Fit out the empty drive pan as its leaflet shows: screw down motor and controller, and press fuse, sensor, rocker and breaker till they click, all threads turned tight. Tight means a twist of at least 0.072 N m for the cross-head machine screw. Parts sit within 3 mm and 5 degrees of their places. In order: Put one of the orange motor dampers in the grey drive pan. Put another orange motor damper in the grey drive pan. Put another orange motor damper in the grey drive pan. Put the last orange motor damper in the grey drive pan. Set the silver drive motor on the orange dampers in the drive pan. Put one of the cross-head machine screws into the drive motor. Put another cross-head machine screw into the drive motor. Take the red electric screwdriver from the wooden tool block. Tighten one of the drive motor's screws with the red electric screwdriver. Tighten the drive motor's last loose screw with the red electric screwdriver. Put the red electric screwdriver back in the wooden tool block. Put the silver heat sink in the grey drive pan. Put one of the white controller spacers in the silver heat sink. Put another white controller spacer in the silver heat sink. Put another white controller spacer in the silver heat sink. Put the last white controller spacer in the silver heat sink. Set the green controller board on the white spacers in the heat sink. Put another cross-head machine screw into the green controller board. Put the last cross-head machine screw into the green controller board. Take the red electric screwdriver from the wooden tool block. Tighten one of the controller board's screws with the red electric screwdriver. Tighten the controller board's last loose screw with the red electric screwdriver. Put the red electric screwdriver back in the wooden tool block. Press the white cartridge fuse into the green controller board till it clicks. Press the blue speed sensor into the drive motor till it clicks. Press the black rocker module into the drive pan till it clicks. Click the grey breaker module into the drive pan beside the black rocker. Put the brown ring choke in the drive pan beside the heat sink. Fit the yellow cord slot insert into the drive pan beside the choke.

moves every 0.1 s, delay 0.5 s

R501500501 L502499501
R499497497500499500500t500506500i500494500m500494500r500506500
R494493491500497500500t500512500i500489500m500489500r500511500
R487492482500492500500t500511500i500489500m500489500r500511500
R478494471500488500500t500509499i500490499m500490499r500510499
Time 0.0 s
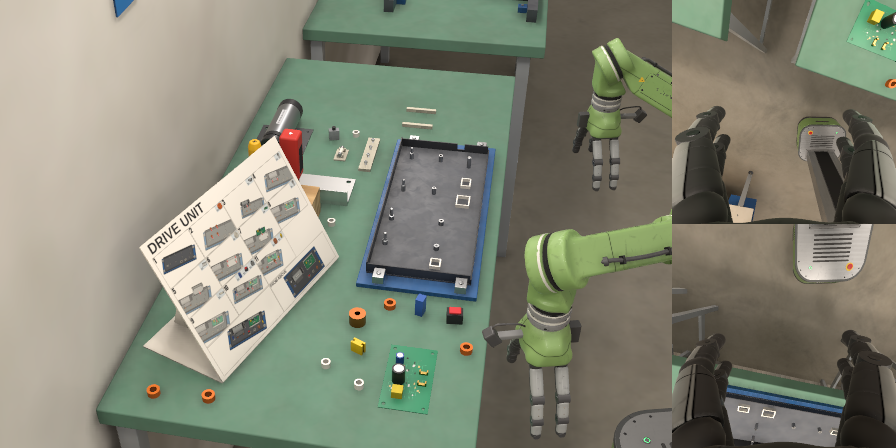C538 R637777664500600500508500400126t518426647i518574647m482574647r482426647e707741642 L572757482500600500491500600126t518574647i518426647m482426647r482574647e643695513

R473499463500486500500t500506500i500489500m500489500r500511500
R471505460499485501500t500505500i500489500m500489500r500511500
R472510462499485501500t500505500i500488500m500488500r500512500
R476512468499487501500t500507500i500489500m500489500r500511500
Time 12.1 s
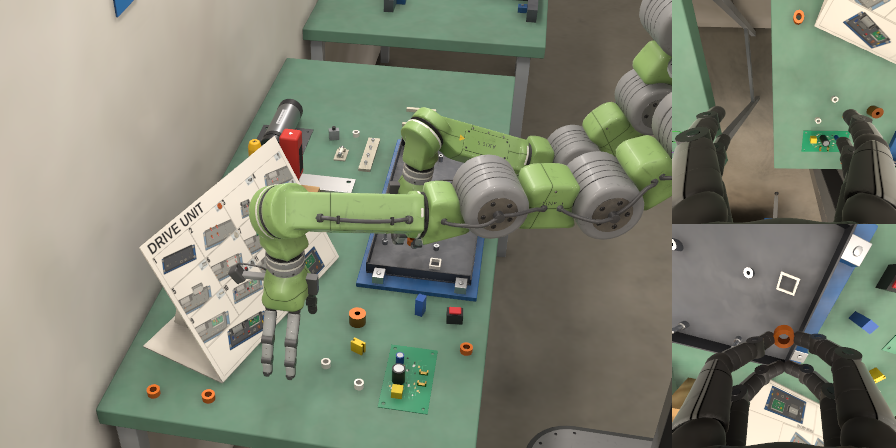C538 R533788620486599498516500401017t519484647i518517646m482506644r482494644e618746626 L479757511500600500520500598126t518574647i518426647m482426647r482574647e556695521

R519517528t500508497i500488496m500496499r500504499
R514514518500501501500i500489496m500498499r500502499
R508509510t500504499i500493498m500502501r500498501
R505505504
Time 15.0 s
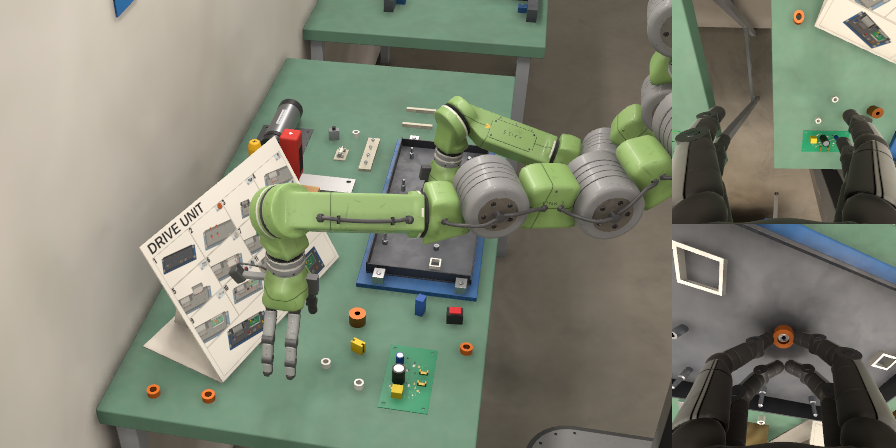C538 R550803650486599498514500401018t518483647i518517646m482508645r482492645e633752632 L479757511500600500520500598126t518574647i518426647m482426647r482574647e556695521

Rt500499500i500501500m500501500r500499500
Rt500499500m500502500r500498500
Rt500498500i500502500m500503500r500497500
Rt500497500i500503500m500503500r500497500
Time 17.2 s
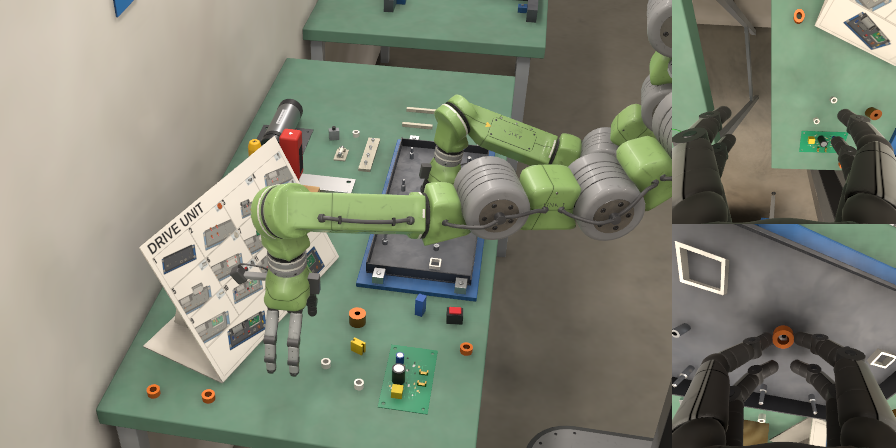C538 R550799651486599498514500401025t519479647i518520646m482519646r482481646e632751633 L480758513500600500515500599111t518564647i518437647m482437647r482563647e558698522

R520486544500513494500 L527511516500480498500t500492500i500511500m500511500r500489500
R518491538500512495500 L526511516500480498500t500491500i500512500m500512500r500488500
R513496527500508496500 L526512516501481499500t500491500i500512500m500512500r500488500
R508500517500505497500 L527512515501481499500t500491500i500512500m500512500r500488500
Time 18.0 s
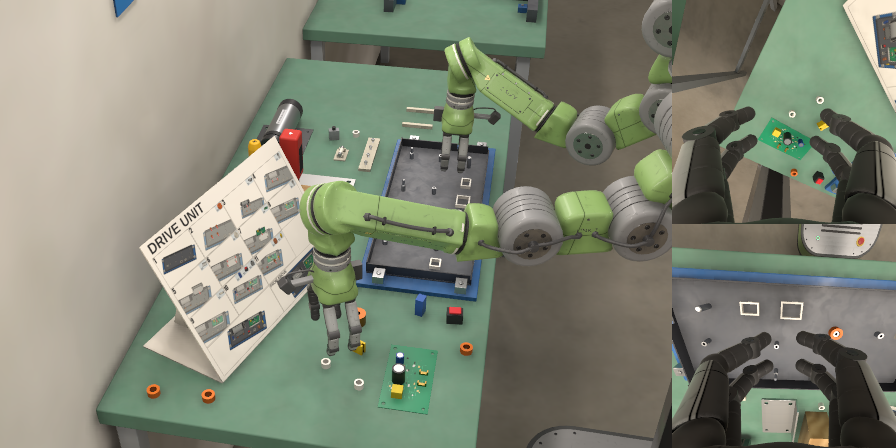C538 R563781680498600499483499401027t518479647i518522647m482521646r482479646e627743643 L500768527500600499458501591062t518544647i518465647m482465647r482535647e576718529

L526512515502482498500t500492497i500515495m500515495r500485495
L526512515502482498500t500497500i500501500m500501500r500499500
L526511515501482499500t500494499i500506498m500506498r500494498
L526512514501482499500t500499501i500494502m500494502r500506502
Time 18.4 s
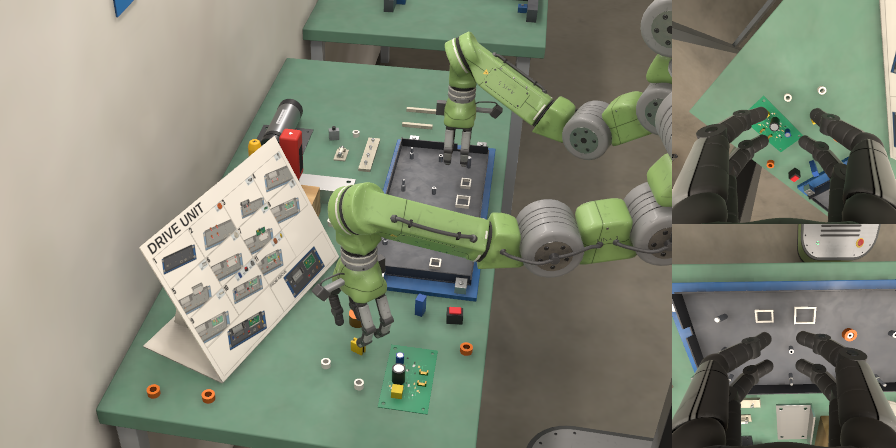C538 R564782682499600499481499402027t518479647i518522647m482521646r482479646e627743643 L510773533502600501437500578041t518532647i518475647m482475647r482525647e586726532

L527512514502482499500
L527512515502482499500
L527512515502482499500
L526512514503481499500
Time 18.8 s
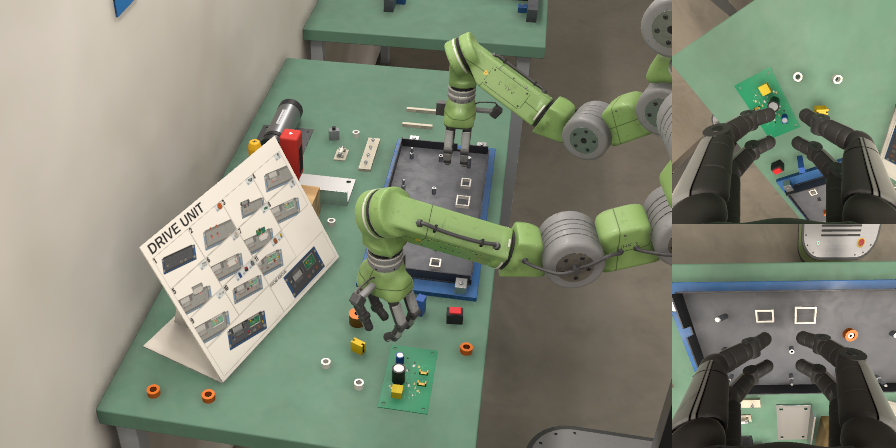C538 R564782682500600499481499402027t518479647i518522647m482521646r482479646e627743643 L521778540503600504418500557025t518524646i518482645m482482645r482518645e596733533

L527512513503480499500i500499500m500499500r500501500
L527512514502480499500
L526512514502481500500
L526512514502481500500
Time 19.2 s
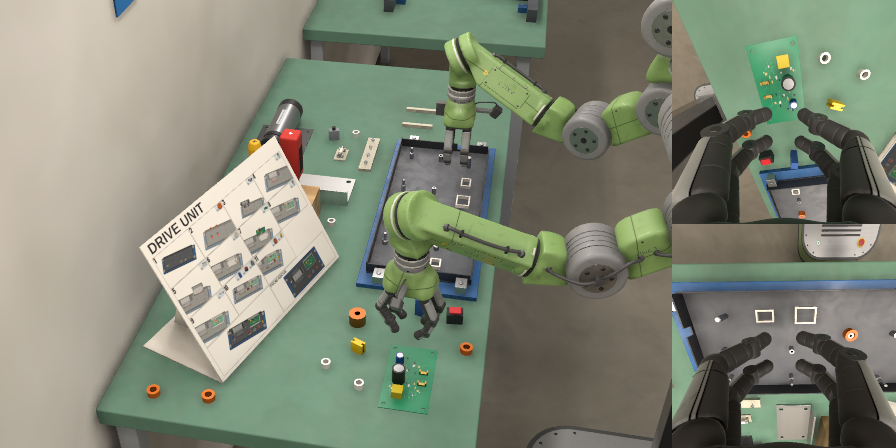C538 R564782682500600499481499402027t518479647i518522647m482521646r482479646e627743643 L533783547502600506405500532028t518522646i518478647m482478647r482522647e607740534

L524510512502482500500
L521509510502484500500
L518508508502487500500
L514507506502490500500
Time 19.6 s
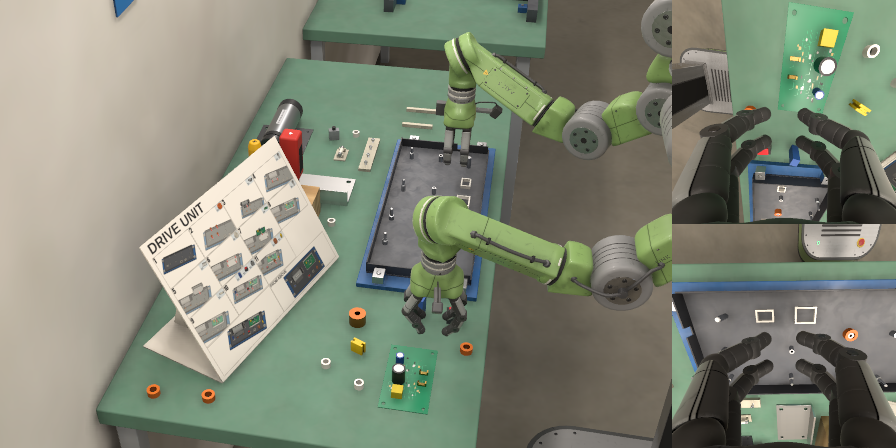C538 R564782682500600499481499402027t518479647i518522647m482521646r482479646e627743643 L544789553500600510400500503029t518522646i518477647m482477647r482523647e619746533

L509505504501494500500
L506502502501496500500
hold
hold
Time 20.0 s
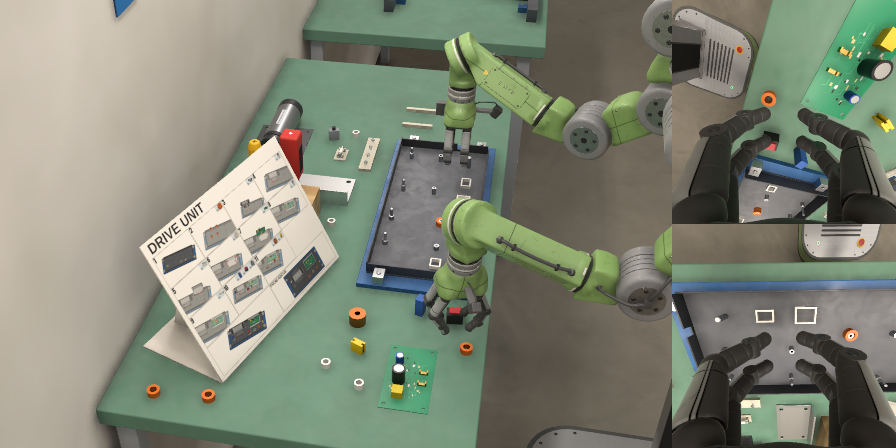C538 R564782682500600499481499402027t518479647i518522647m482521646r482479646e627743643 L553793559496599512403499477029t518522646i518477647m482477647r482523647e629750531

hold
hold
R501499499
hold
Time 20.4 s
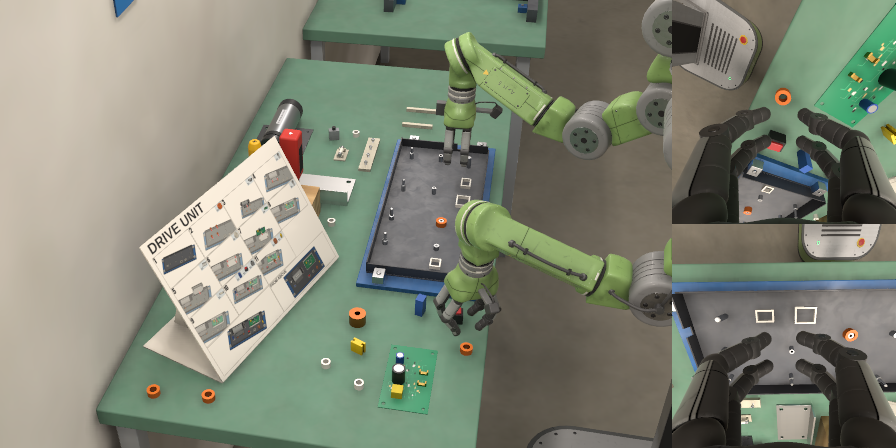C538 R564782682500600499481499402027t518479647i518522647m482521646r482479646e627743643 L557795560495599513405500469029t518522646i518477647m482477647r482523647e632750531

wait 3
R500499499
L502500499
R501499499
L501499499
R501499499
hold
hold
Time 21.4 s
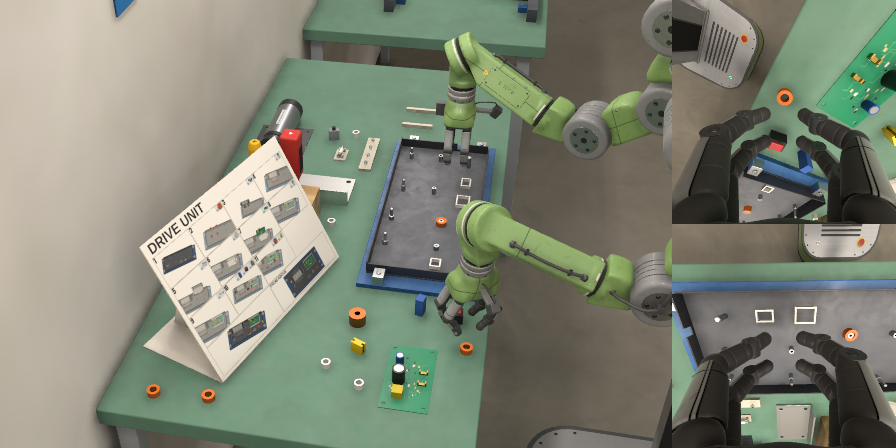C538 R564782682499600499481499402027t518479647i518522647m482521646r482479646e627743643 L557795560495599513405500469029t518522646i518477647m482477647r482523647e632750531

hold
hold
L500502499500497500500
L500505499500493500500
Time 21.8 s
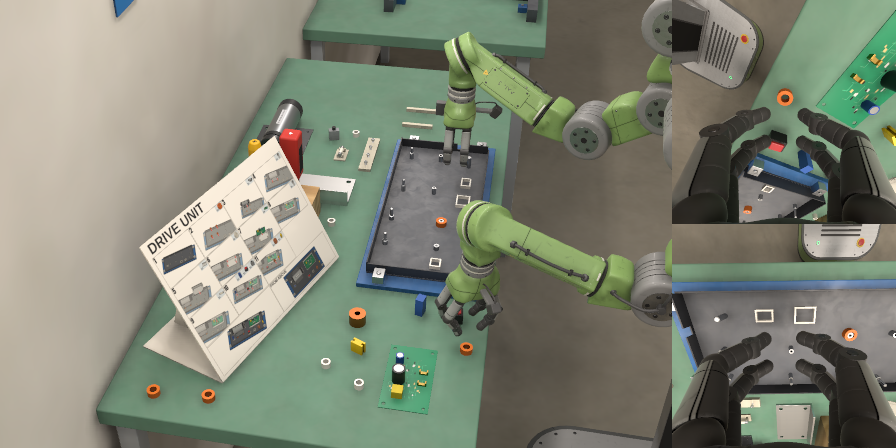C538 R564782682500600499481499402027t518479647i518522647m482521646r482479646e627743643 L557795560495599513405500469029t518522646i518477647m482477647r482523647e632750531

L500507499500489500500
L499511499500488500500
L499518499500491500500
L500524499
L501520500
L501513500
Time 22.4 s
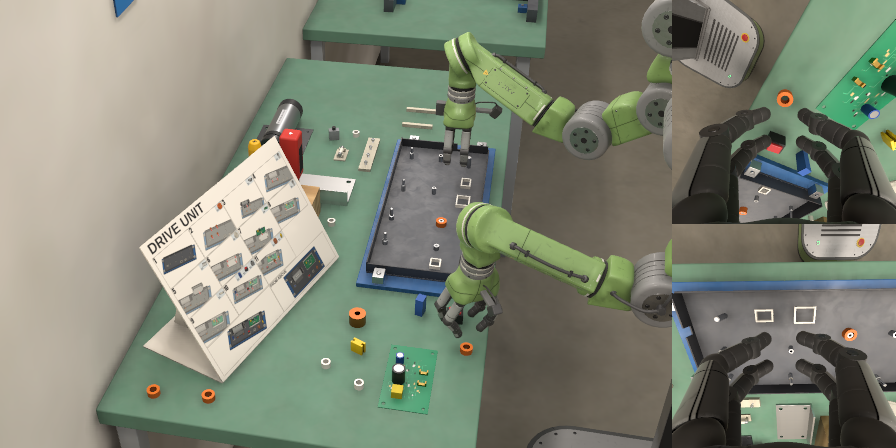C538 R564782682499600499481499402027t518479647i518522647m482521646r482479646e627743643 L557797560494599513409500460029t518522646i518477647m482477647r482523647e633751530

L502507499
hold
L501500499
hold
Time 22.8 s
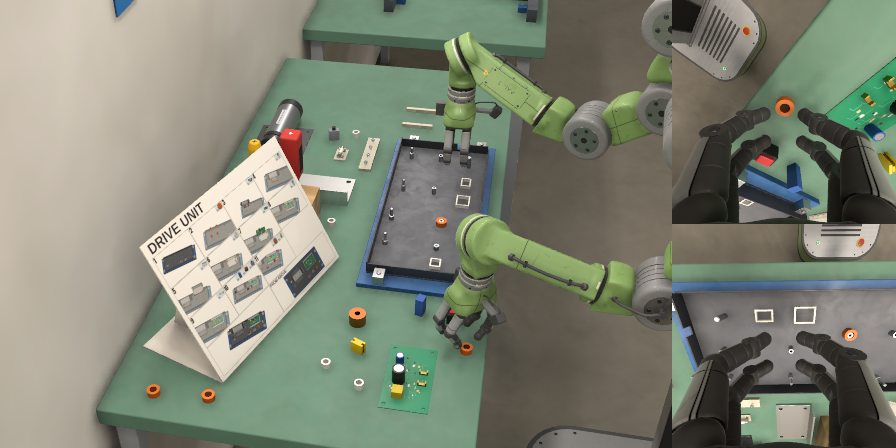C538 R564782682499600499481499402027t518479647i518522647m482521646r482479646e627743643 L556805560494599512412500452029t518522646i518477647m482477647r482523647e633753530

Lt500501500
hold
hold
hold
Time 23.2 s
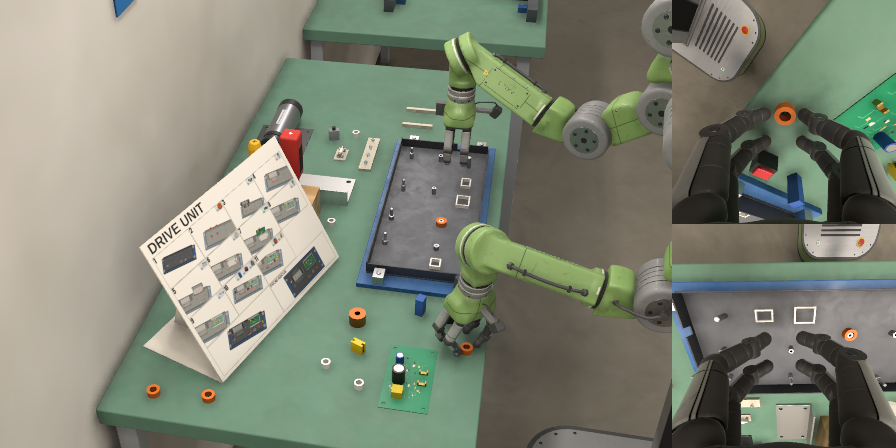C538 R564782682500600499481499402027t518479647i518522647m482521646r482479646e627743643 L556807560494599512412500452030t518523646i518477646m482477647r482523647e634753530

L500500499500499501500
Li500499501
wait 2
Lt500495500i500505500m500505500r500495500
hold
Lt500495500i500505500m500505500r500495500
Lt500495500i500506500m500505500r500495500
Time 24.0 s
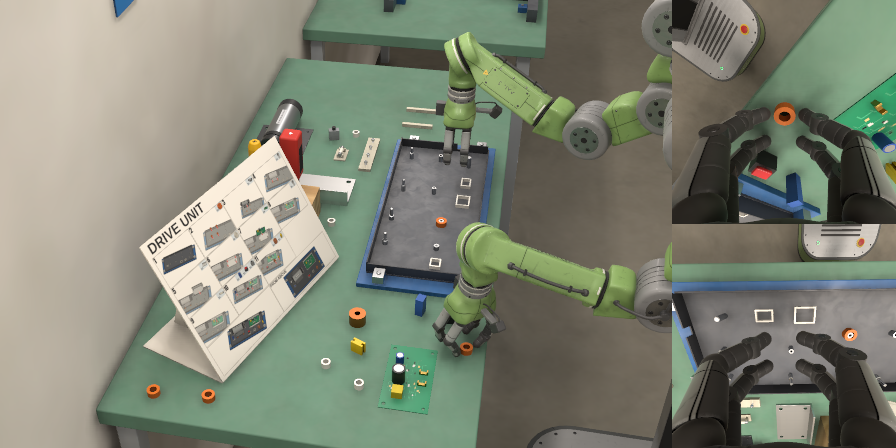C538 R564782682499600499481499402027t518479647i518522647m482521646r482479646e627743643 L556807560493599512412500452030t518523646i518477647m482477647r482523647e634753530

Lt500495500i500506499m500505500r500495500
Lt500495500i500507499m500505500r500495500
Lt500498500i500504499m500505500r500495500
Lt500498499i500505498m500503499r500497499
Lt500495498i500511497m500506497r500494497
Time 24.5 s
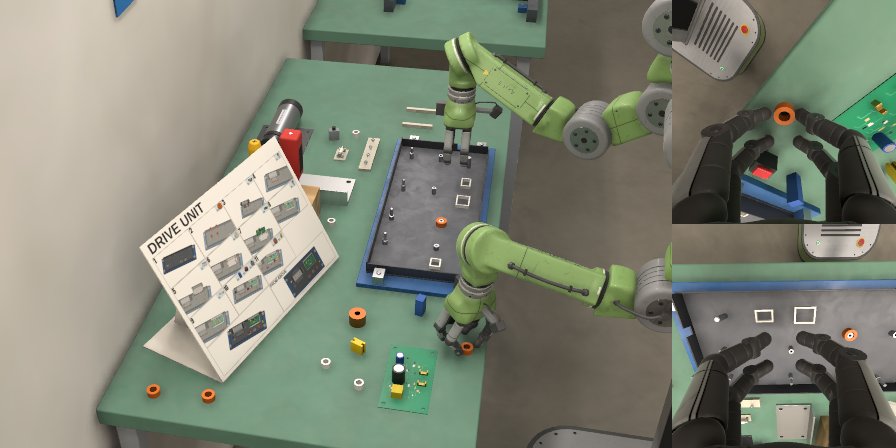C538 R564782682499600499481499402027t518479647i518522647m482521646r482479646e627743643 L556807560493599512413500452024t518518646i518478647m482482647r482518647e634753530

Lt500492497i500516495m500510495r500490495
Lt500491497i500516495m500509496r500491496
Lt500491496i500516495m500507497r500493497
hold
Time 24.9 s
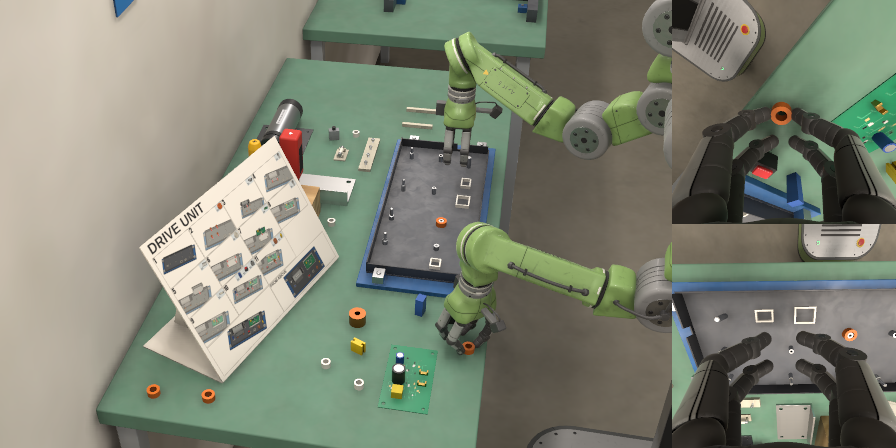C538 R564782682499600499481499402027t518479647i518522647m482521646r482479646e627743643 L556807560493599512413500452020t518514647i518479647m482488647r482512647e634753530

hold
L500495499
L500488499
L501478500
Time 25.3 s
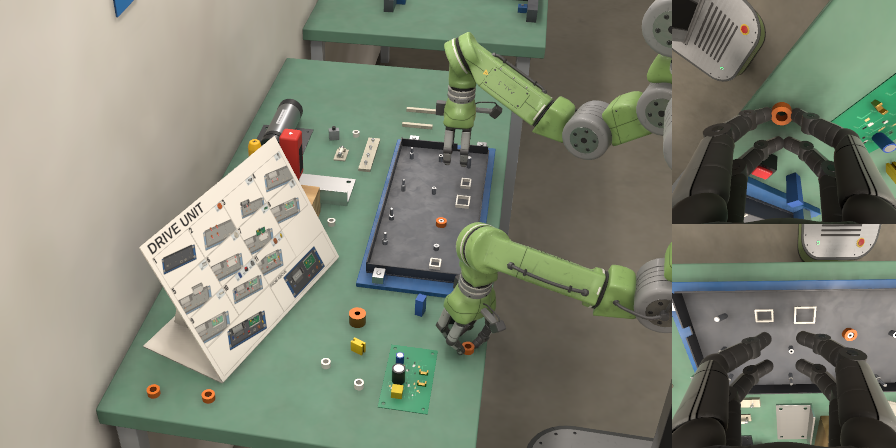C538 R564782682499600499481499402027t518479647i518522647m482521646r482479646e627743643 L556807560493599512413500452017t518514646i518480647m482494644r482506644e634753530

L501472502
L499470516
L496473531
L494481542500499500500
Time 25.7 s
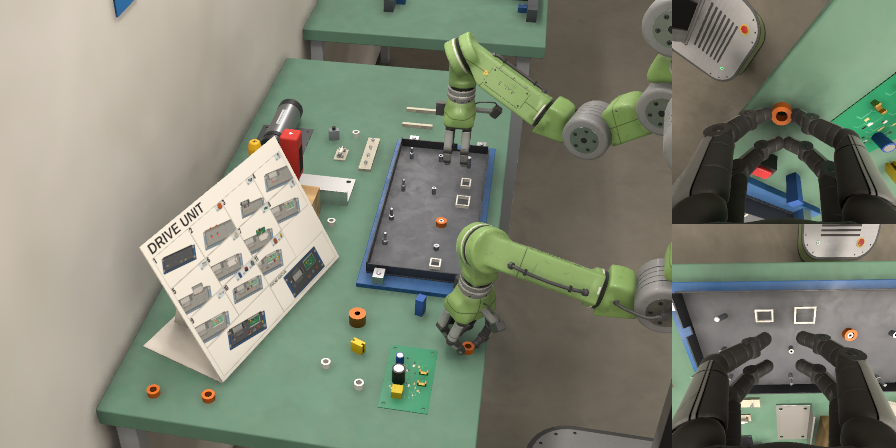C538 R564782682500600499481499402027t518479647i518522647m482521646r482479646e627743643 L556805560493599512412499452017t518514646i518481647m482494643r482506643e634753530

L494489548
L495494550500499501500
L495496550
L495497549
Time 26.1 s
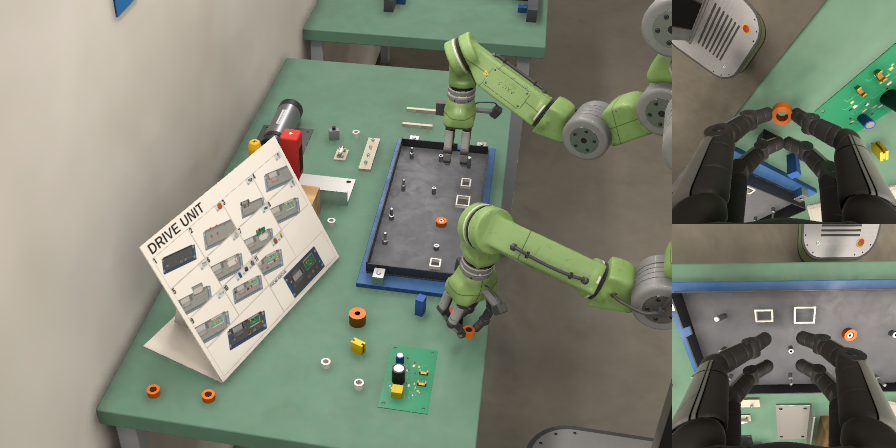C538 R564782682499600499481499402027t518479647i518522647m482521646r482479646e627743643 L555793567492599512412499452017t518514646i518481647m482494643r482506643e629751532

L496498549
L496499550
L495500550
L495502550
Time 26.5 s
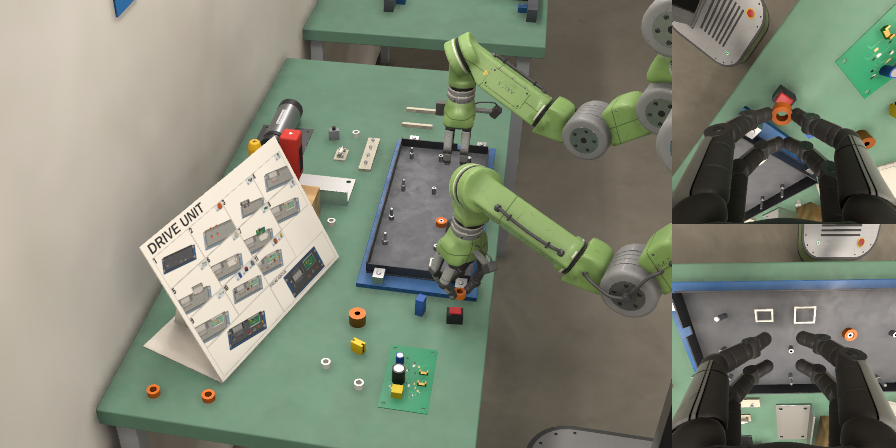C538 R564782682500600499481499402027t518479647i518522647m482521646r482479646e627743643 L553790585491599511413498450017t518514646i518481647m482494643r482506643e619750540

L495504548501501500500
L495508542501502499500
L496511533502501499500
L497511520
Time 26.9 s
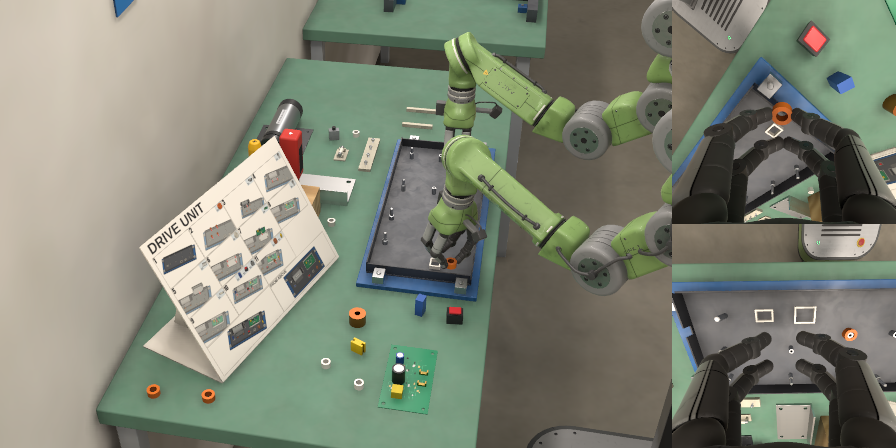C538 R564782682499600499481499402027t518479647i518522647m482521646r482479646e627743643 L550790610491599510413498450017t518514646i518481647m482494643r482506643e610747552

L498509510
L500505503
hold
hold
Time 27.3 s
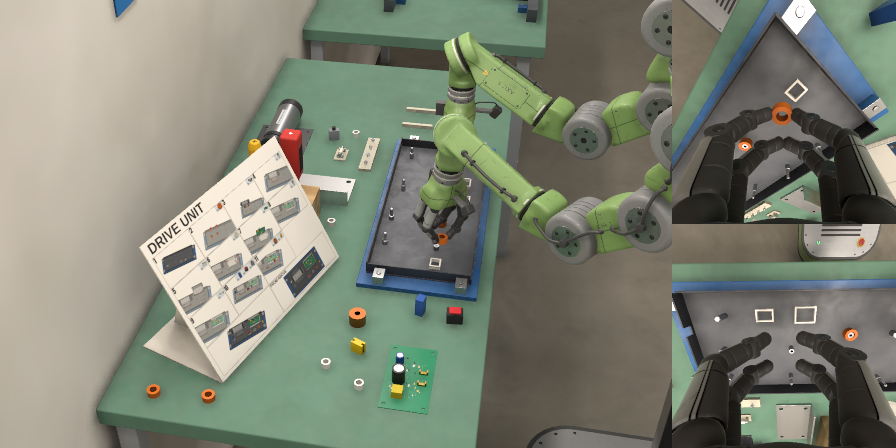C538 R564782682499600499481499402027t518479647i518522647m482521646r482479646e627743643 L548792628493599510412499452017t518514646i518481647m482494643r482506643e603742565

L500500499
hold
hold
hold
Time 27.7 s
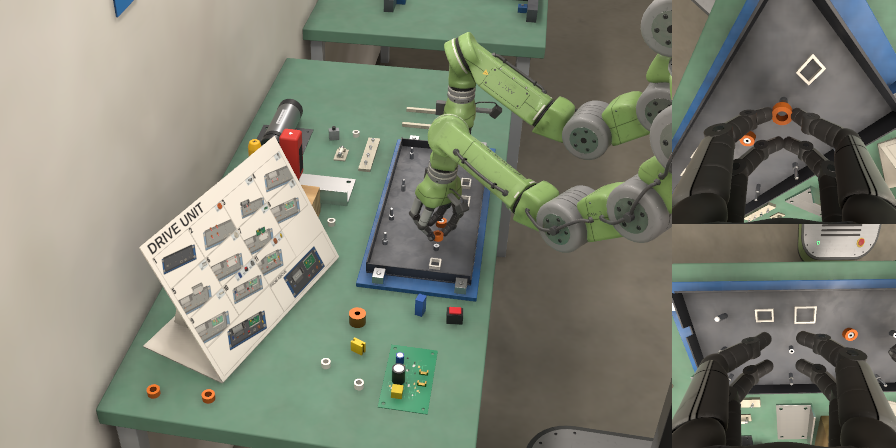C538 R564782682499600499481499402027t518479647i518522647m482521646r482479646e627743643 L547796632493599511413500452017t518514646i518481647m482494643r482506643e602741566

hold
hold
hold
hold
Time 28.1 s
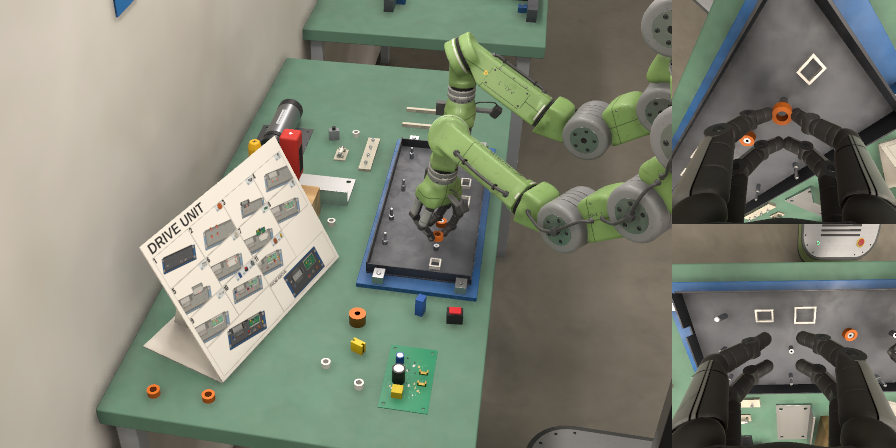C538 R564782682499600499481499402027t518479647i518522647m482521646r482479646e627743643 L547796632493599512413500452017t518514646i518481647m482494643r482506643e602741566

L501501499
L501503498
L500504498
L500504498
L500504498
L501504498
L501504499
L501504499
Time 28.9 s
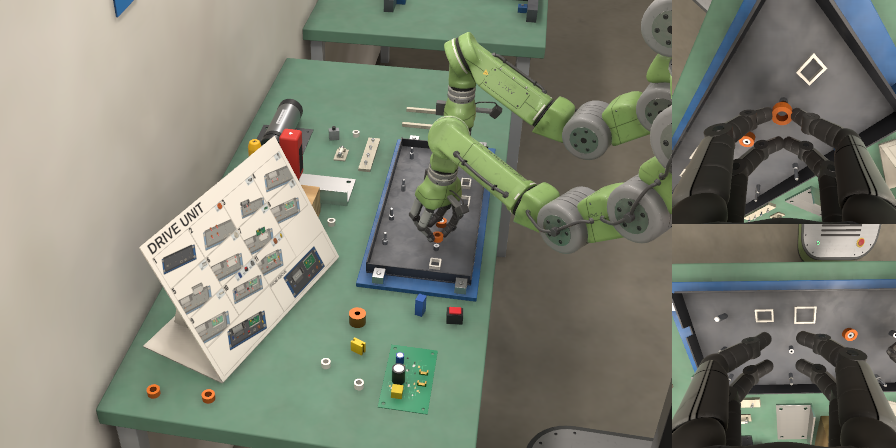C538 R564782682499600499481499402027t518479647i518522647m482521646r482479646e627743643 L547797632493599512412500452017t518514646i518481647m482494643r482506643e602741566

L501504499
L501504499
L501504499
L501504499
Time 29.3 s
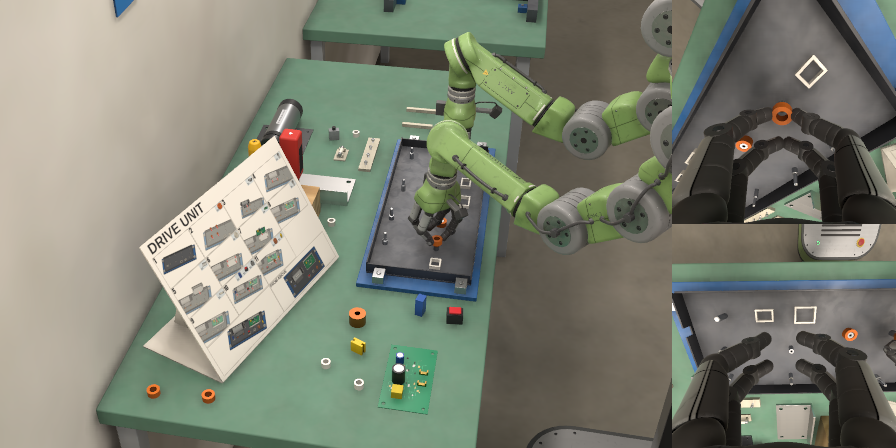C538 R564782682499600499481499402027t518479647i518522647m482521646r482479646e627743643 L547799632493599512412500452017t518514646i518481647m482494643r482506643e602742566

L501504498
L500504499
hold
L501500499
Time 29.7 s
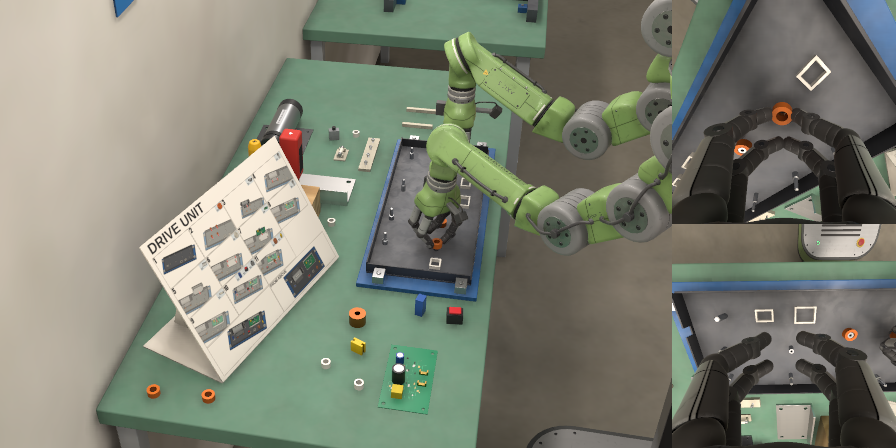C538 R564782682499600499481499402027t518479647i518522647m482521646r482479646e627743643 L547801632493599512412500452017t518514646i518481647m482494643r482506643e602742566

hold
hold
Lt500495498i500507498m500503499r500497499
Lt500499500i500500501m500501500r500499500
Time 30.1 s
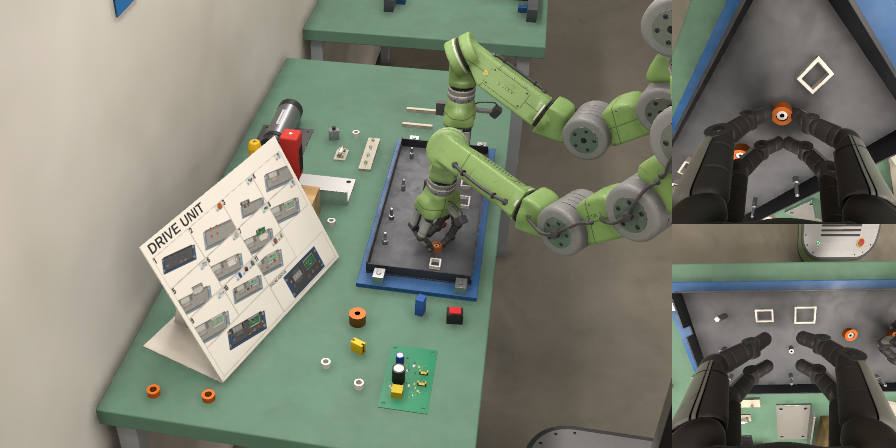C538 R564782682499600499481499402027t518479647i518522647m482521646r482479646e627743643 L547803632493599512413500452017t518514646i518481647m482494643r482506643e602742566

Lt500501500i500499500m500499500r500501500
Lt500501500i500498500m500498500r500502500
Lt500502500i500497500m500498500r500502500
Lt500502500i500497500m500497500r500503500
Lt500505499i500494500m500491501r500509501
Lt500506500i500493500m500490502r500510502
Lt500504500i500493500m500491502r500509502
Lt500501500m500494501r500506501
Lm500496501r500504501
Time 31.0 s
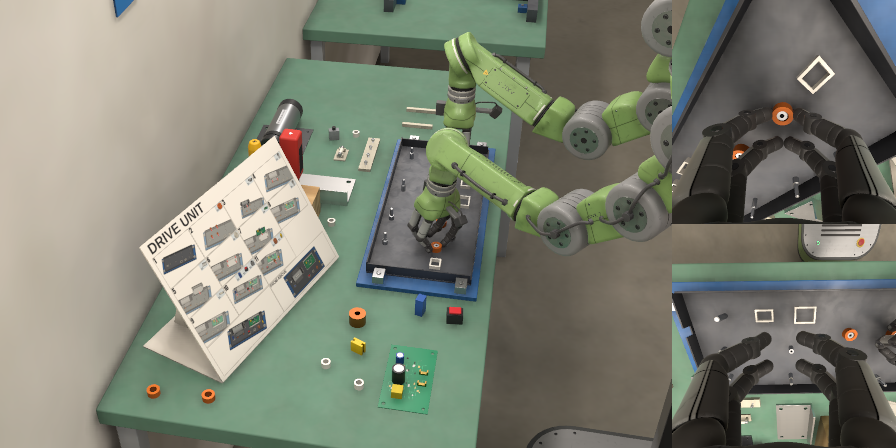C538 R564782682499600499481499402027t518479647i518522647m482521646r482479646e627743643 L547803632493599512412500452022t518517647i518479646m482491644r482509644e602742566

Li500499501
Li500503501
Li500504500
Li500505500
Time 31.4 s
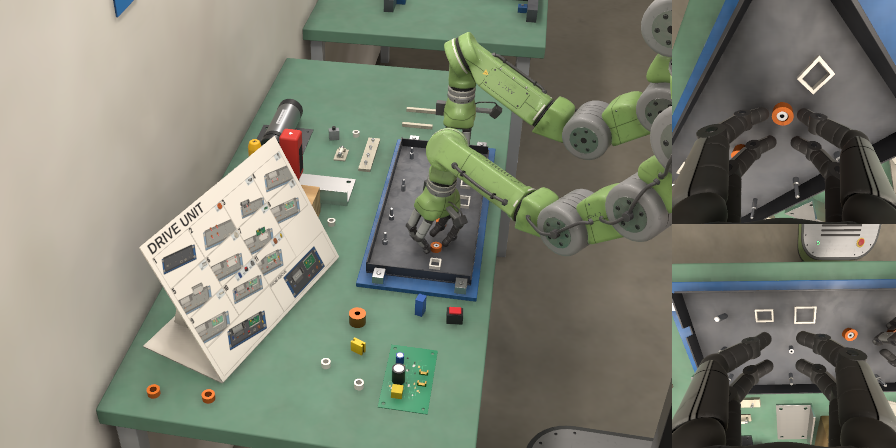C538 R564782682499600499481499402027t518479647i518522647m482521646r482479646e627743643 L547803632493599512412500452032t518522646i518474646m482482646r482518646e602742566

L500497499t500499500i500503499m500503499r500497499
L500491499t500495499i500507498m500508498r500492498
L501482498i500505498m500507498r500493498
L501474497t500499500i500502500m500501500r500499500
L499470489500498500500t500504501i500497502m500494502r500506502
L495469475499494499500t500505501i500496502m500492502r500508502
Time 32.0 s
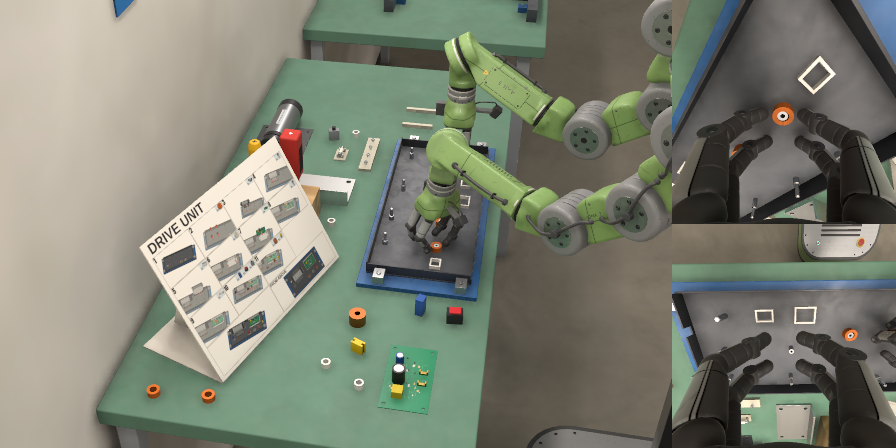C538 R564782682499600499481499402027t518479647i518522647m482521646r482479646e627743643 L547803632493599512412500452029t518522646i518476646m482479646r482521646e602742566

L493472463498492499500
L491476456498490498500
L490480453498489498500
L491482453497489498500
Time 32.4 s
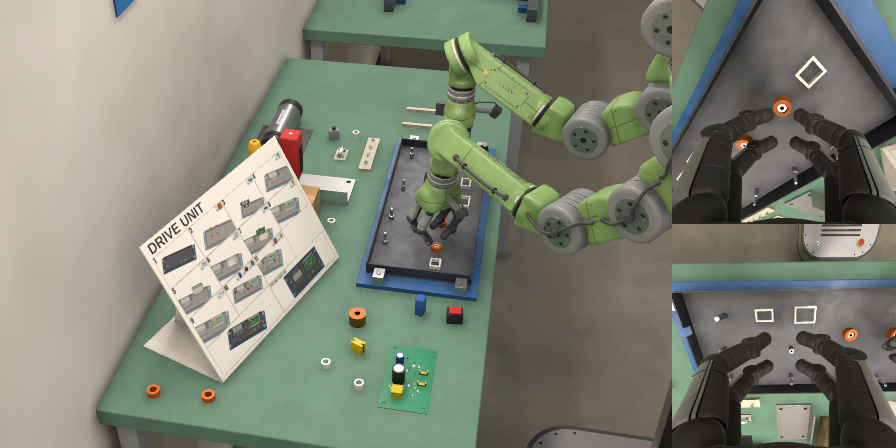C538 R564782682500600499481499402027t518479647i518522647m482521646r482479646e627743643 L547795631493599512413499451022t518518646i518480645m482484645r482516645e602741565

L491483452497489498500
L490484452497489498500
L490485452497489498500
L490486452497488498500
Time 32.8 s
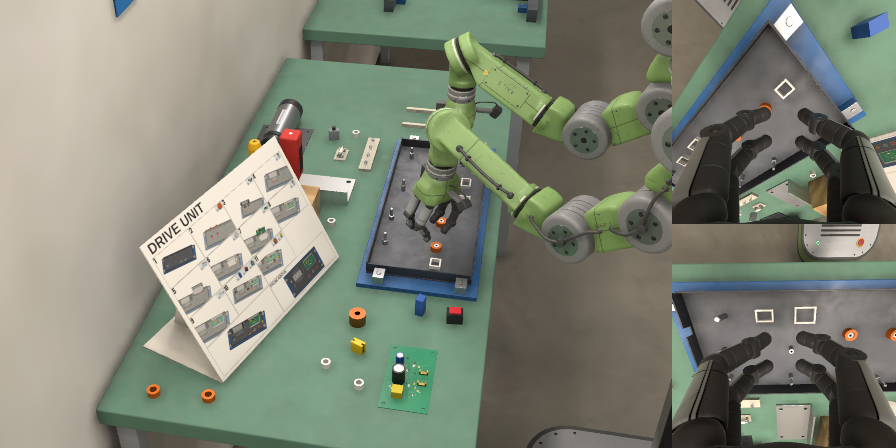C538 R564782682499600499481499402027t518479647i518522647m482521646r482479646e627743643 L543782613493599510421500439029t518523646i518477647m482477647r482523647e603742557

L490487451498488498500
L490488450498489497500
L491489450498489497500
L490490450498488498500
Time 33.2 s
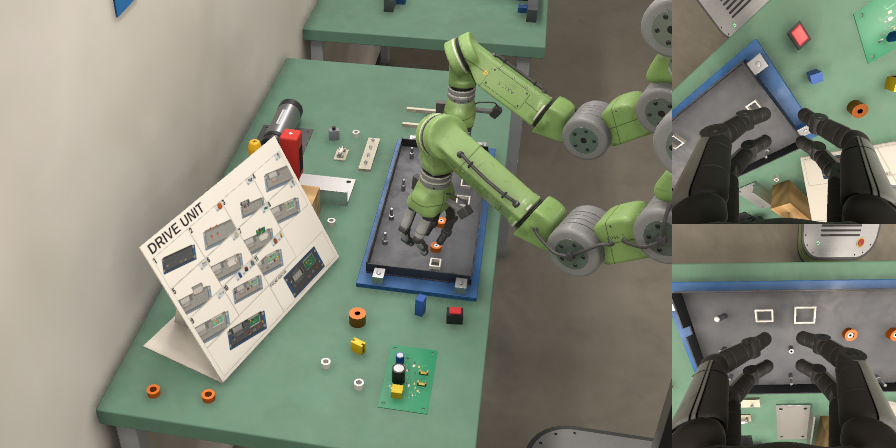C538 R564782682499600499481499402027t518479647i518522647m482521646r482479646e627743643 L539775592494600506432500427029t518523646i518477647m482477647r482523647e603741550

L491493453497489498500
L492497458498490498500
L494500468499492498500
L497502479499495499500
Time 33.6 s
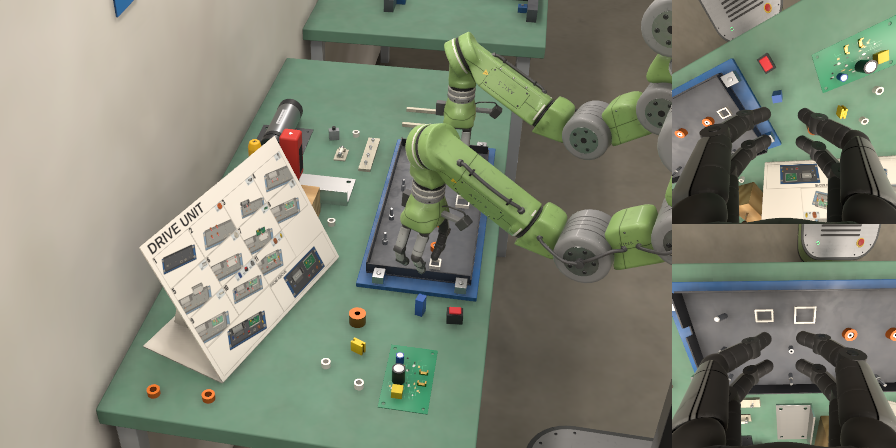C538 R564782682499600499481499402027t518479647i518522647m482521646r482479646e627743643 L535770572497600503446501416029t518523646i518477647m482477647r482523647e603737543

L499501489
L500500495499499500500
hold
hold
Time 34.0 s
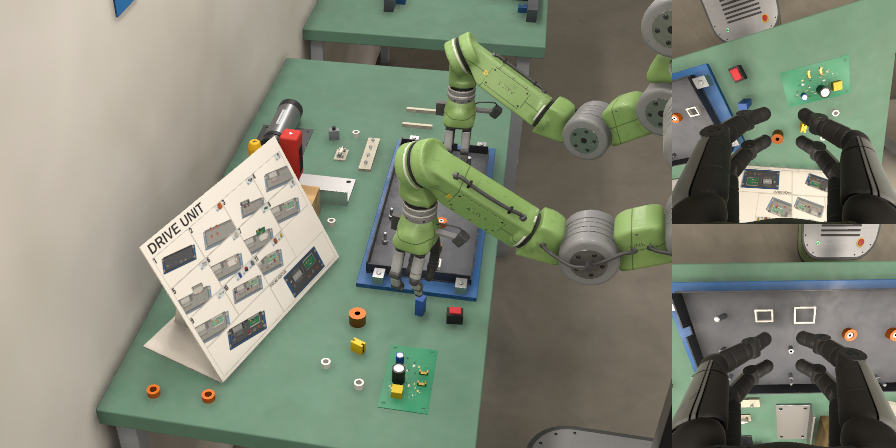C538 R564782682499600499481499402027t518479647i518522647m482521646r482479646e627743643 L531768555499600501458501409029t518523646i518477647m482477647r482523647e602734537

hold
B502500500
B508500500
B516500500
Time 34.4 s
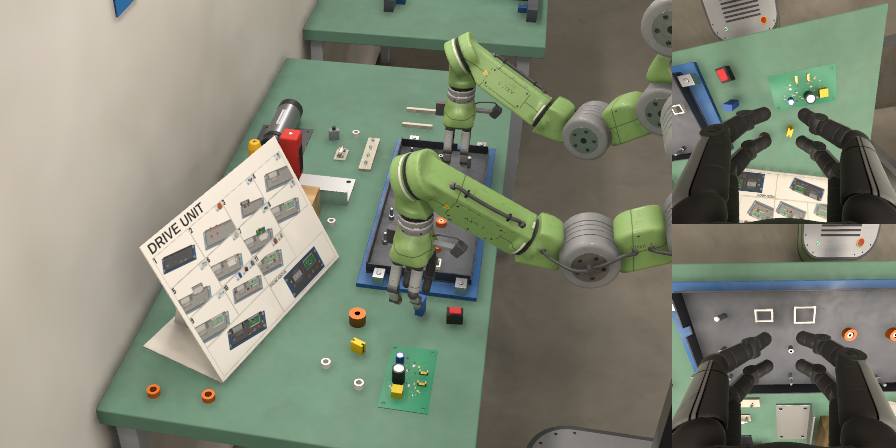C538 R564782682500600499481499402027t518479647i518522647m482521646r482479646e627743643 L530769551500600500461500408029t518523646i518477647m482477647r482523647e601734537

B523500500
B531500501
B538500501
B544499501
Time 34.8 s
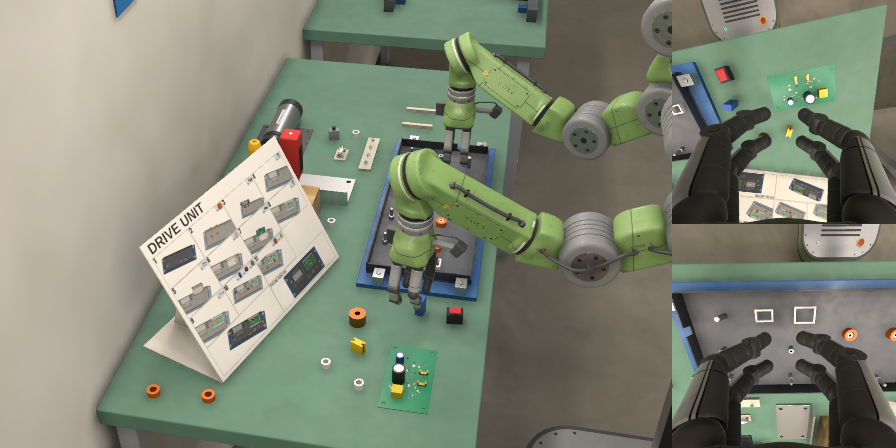C538 R564782682499600499481499402027t518479647i518522647m482521646r482479646e626743644 L530769551500600500461500408029t518523646i518477647m482477647r482523647e600734537

B547499501
B550500501
B553500501
B554500501
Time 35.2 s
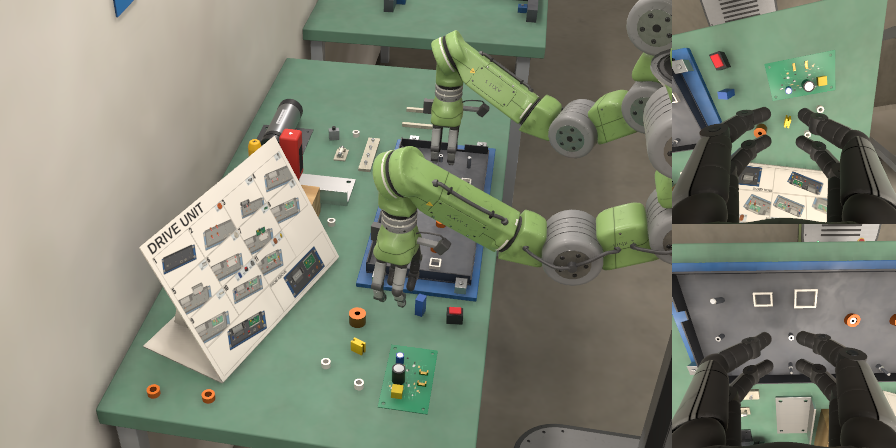C538 R553782684499600499481499402027t518479647i518522647m482521646r482479646e613743646 L519769553500600500461500408029t518523646i518477647m482477647r482523647e587734540

B552500501
B550500501
B547499501
B543499501
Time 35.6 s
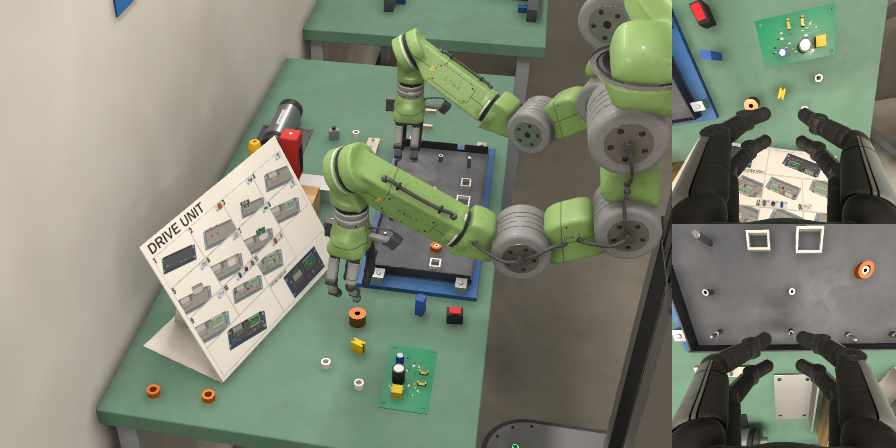C538 R529782689499600499482499402027t518479647i518522647m482521646r482479646e591743651 L495769558500600500461500408029t518523646i518477647m482477647r482523647e566734544

B537500500
B530500500
B523500500
B515500501
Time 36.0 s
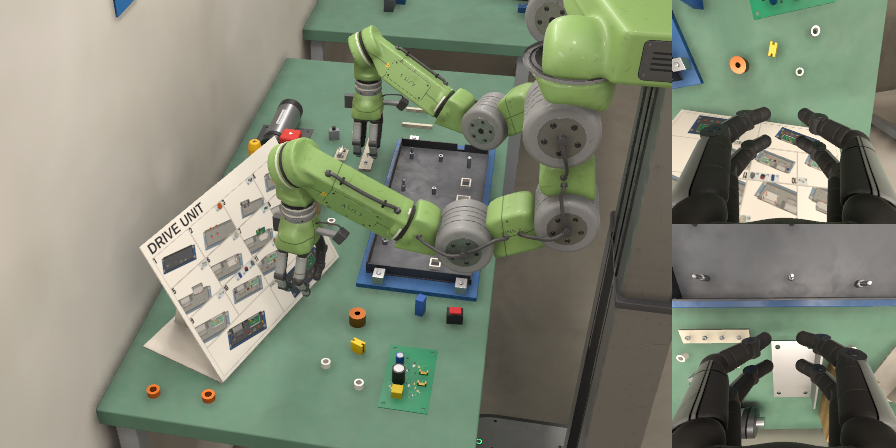C538 R509782693500600499482499402027t518479647i518522647m482521646r482479646e570743655 L476769562500600500461500408029t518523646i518477647m482477647r482523647e545734548

B507500500
hold
hold
hold
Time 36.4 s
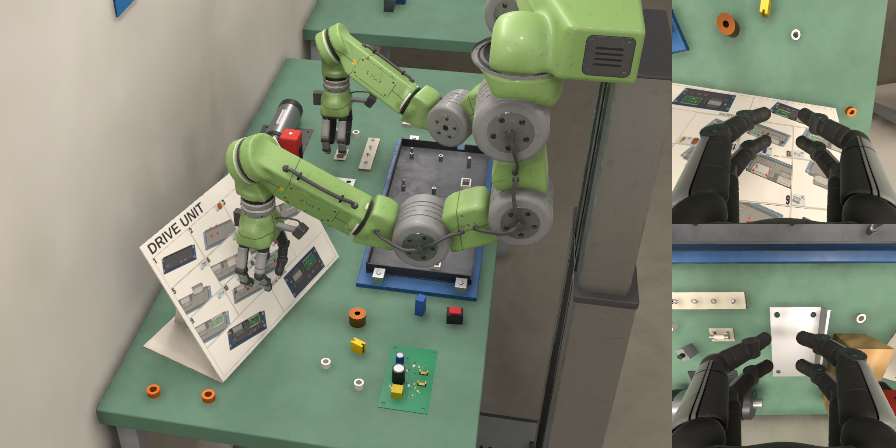C538 R494782696500600499482499402027t518479647i518522647m482521646r482479646e557743658 L461769565500600500462500408029t518523646i518477647m482477647r482523647e532734551

hold
hold
hold
hold
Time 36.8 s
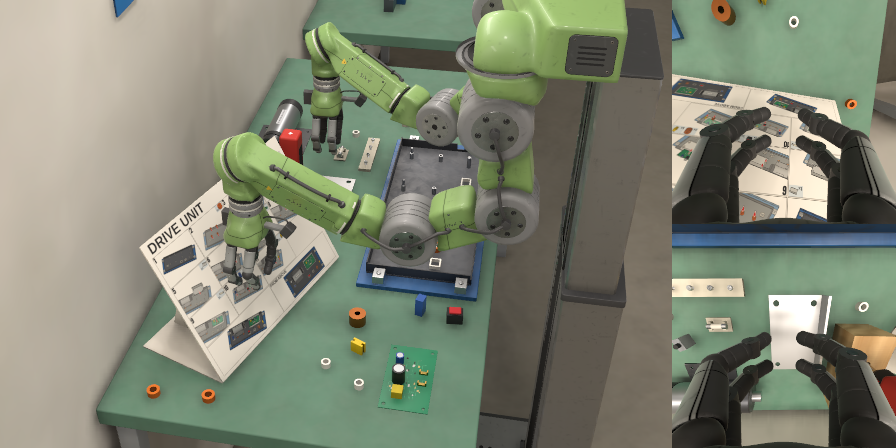C538 R492782696499600499482499402027t518479647i518522647m482521646r482479646e555743658 L459769565500600500462500408029t518523646i518477647m482477647r482523647e530734551

hold
hold
R501493503500501500500 L498499493501500500500
R500486509500502500500e496497503 L493499485502501500500e494495495
